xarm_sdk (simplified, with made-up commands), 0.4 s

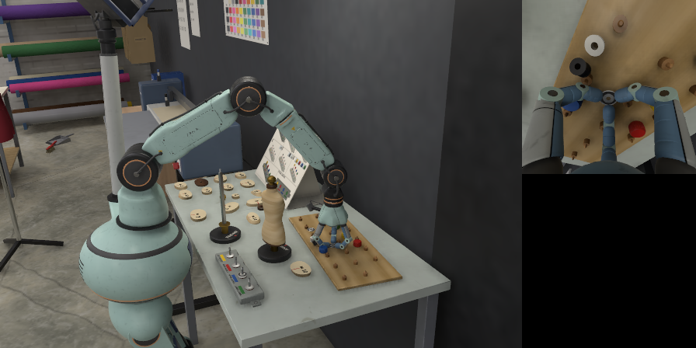R 537 -171 9, 0 0 -100, 100 -6 0, 20, tips 0 -19 131, 15 9 131, -15 9 131. Base. Camera -127 -1374 782, 32 88 -35, 93 -35 -5
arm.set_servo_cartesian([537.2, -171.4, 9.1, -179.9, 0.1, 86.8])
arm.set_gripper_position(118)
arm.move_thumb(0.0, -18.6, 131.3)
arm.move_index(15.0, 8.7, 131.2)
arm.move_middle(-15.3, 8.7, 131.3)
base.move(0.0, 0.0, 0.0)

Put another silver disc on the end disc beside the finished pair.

arm.set_servo_cartesian([535.5, -174.3, 37.9, -179.8, 0.1, 86.7])
arm.set_gripper_position(29)
arm.move_thumb(0.0, -17.0, 130.6)
arm.move_index(10.9, 6.2, 129.2)
arm.move_middle(-10.8, 6.0, 129.1)
base.move(-0.1, 0.1, 0.0)
